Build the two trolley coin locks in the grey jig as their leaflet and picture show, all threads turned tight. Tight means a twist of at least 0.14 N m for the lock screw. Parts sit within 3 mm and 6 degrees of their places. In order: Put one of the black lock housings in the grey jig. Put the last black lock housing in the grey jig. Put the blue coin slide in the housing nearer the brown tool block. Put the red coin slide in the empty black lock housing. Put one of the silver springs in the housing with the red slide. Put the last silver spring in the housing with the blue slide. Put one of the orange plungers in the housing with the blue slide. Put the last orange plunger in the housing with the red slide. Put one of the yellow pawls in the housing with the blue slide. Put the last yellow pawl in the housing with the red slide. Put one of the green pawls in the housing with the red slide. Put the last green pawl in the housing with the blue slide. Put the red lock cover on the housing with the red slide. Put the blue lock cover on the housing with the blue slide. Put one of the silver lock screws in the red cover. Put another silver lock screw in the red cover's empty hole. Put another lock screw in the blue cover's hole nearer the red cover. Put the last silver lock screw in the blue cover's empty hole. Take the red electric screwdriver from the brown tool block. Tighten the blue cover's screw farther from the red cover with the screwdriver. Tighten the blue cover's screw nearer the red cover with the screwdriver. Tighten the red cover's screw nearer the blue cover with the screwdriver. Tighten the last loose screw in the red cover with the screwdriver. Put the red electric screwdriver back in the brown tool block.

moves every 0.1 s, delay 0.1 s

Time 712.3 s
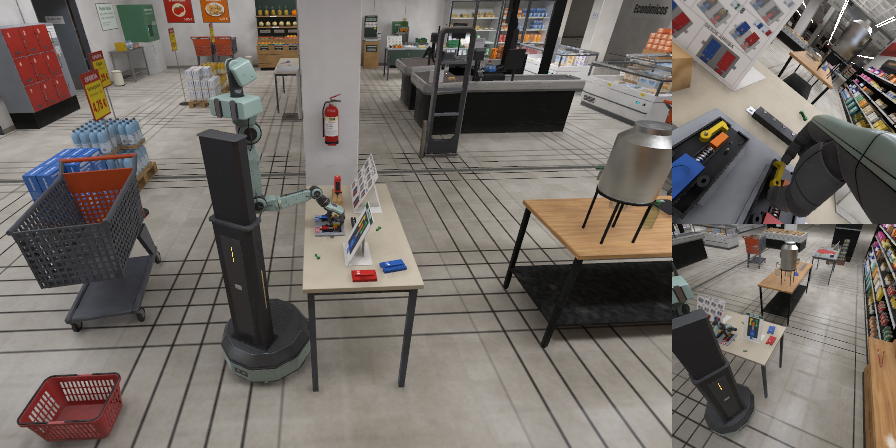C531 R495802759500600500600500508022t520528649i520585650m509552582r486550573e385745721

R500503500
R500502500
R500502500
hold
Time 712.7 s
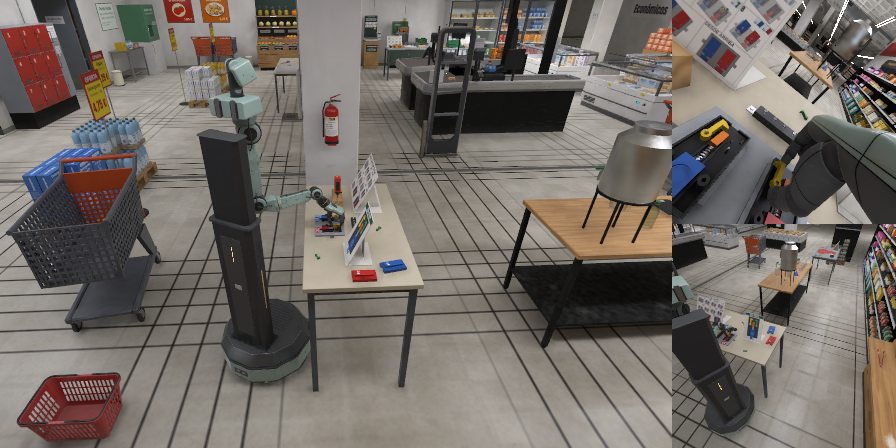C531 R495803758501600500600499508022t520527649i520585650m509552582r486550573e385745721

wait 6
Rt500502500i500498500
Rt500499500i500499500
Ri500501500
Rt500499500
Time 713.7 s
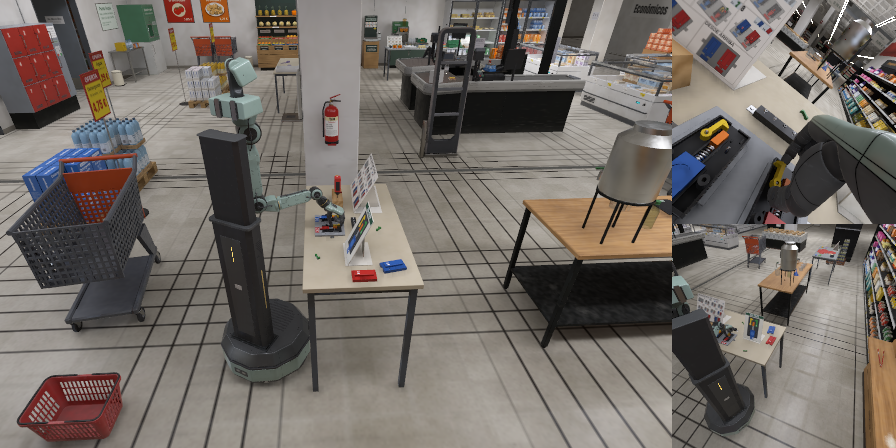C531 R495803758500600500600500508023t519526649i519586650m509552582r486550573e385745721

Ri500502500
Rt500499500
Rt500497500i500504500
hold
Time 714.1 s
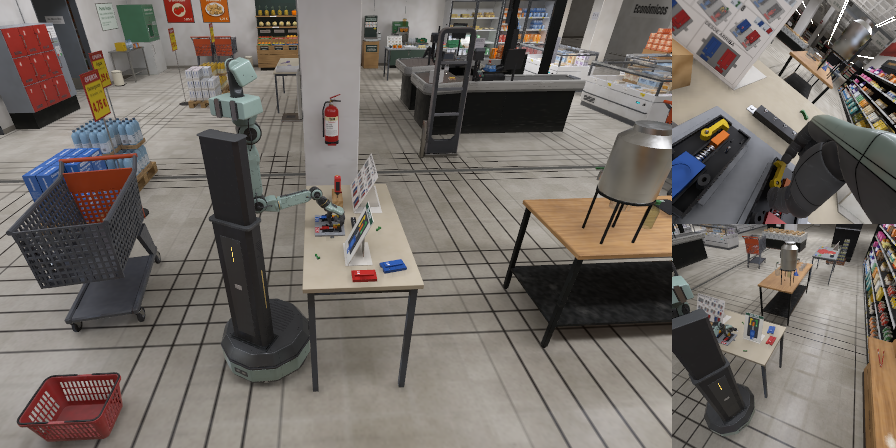C531 R495803759500600500600500508025t519525649i519587650m509552582r486550573e385745721

Ri500503500
Ri501500500m500500501r500500501
R500499500i500499500m500500504r500499504
R500497500m500500506r500499505
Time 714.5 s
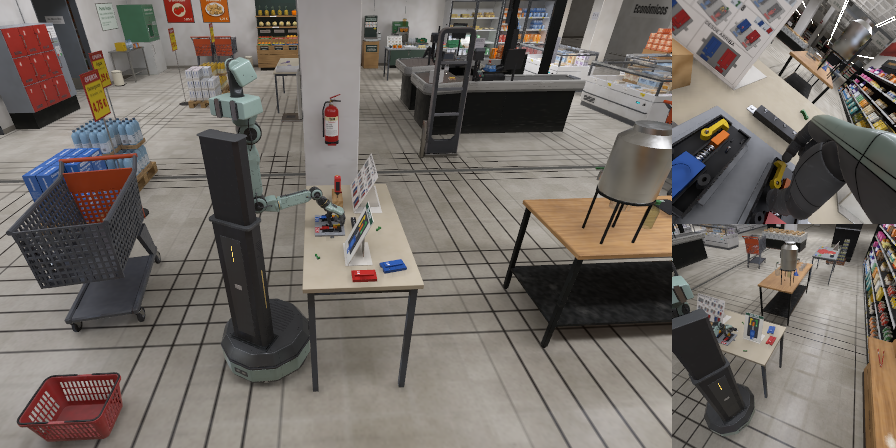C531 R495803759500600500600500508029t519523649i520591650m509552582r486550573e385745721

R499495500m499500506r500499505
R499494500
R500492500r500500502
R501489500r500500501
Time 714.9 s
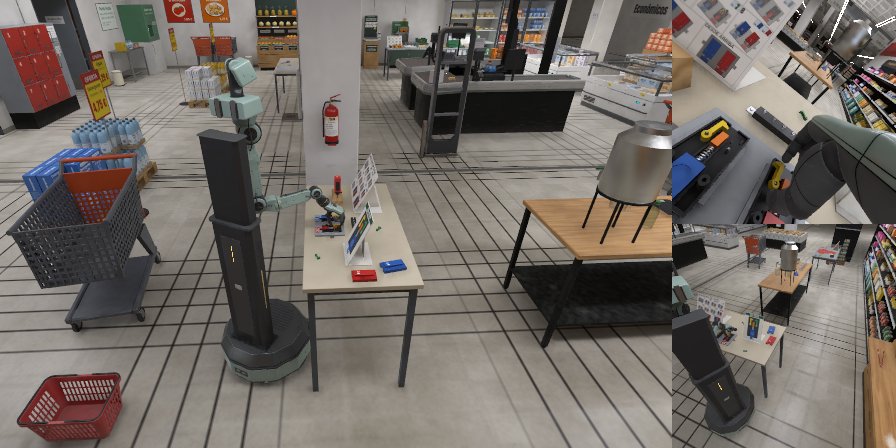C531 R495801758500600500600500508029t519523649i520590650m508552589r487549579e384745721

R502487500499499500500t500497500i500502500
R504486500499497500500m500500501
R510487500498495500500i500502500
R521488500496493500500
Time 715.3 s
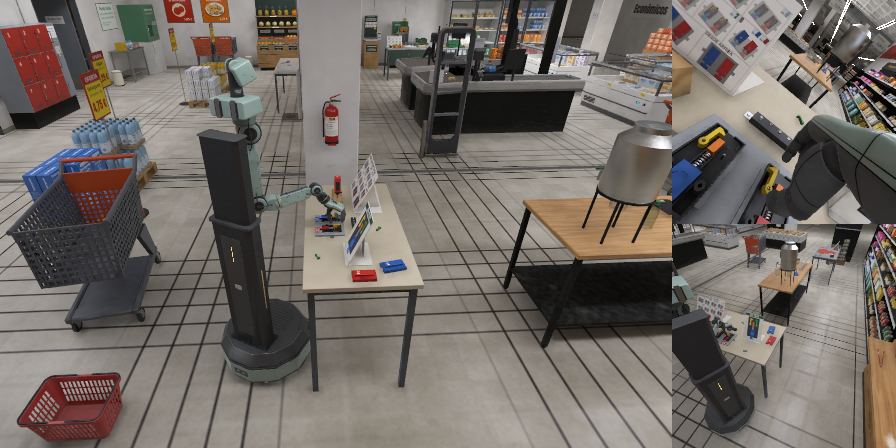C531 R497795758501600499599499511032t519521649i520591650m508552589r487549580e387745722

R532491501495491500500
R541495500495489499500
R547498499495487499500
R550499499494486498500
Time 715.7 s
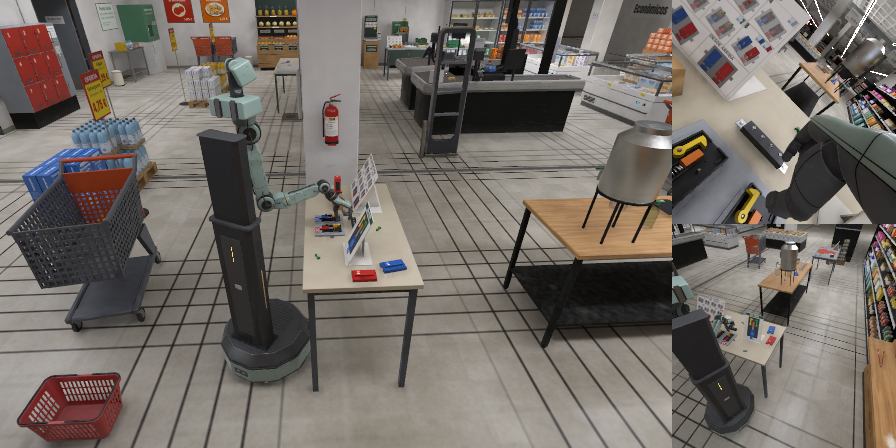C531 R509792758502600493597500524033t519520649i520592650m508552590r487549580e398745726

R551499499494486497500
R551500499494486497500
R550500500495486496500
R547500500495487496500
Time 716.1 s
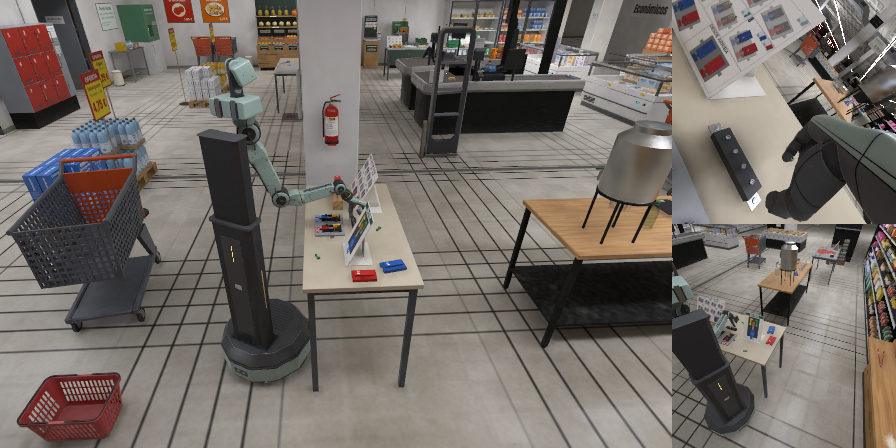C531 R532792758507599484590501544033t519520649i520592650m508552590r487549580e419739730

R542500499496488496500
R538501499496489496500
R533504499497491496500
R527508500498492497500
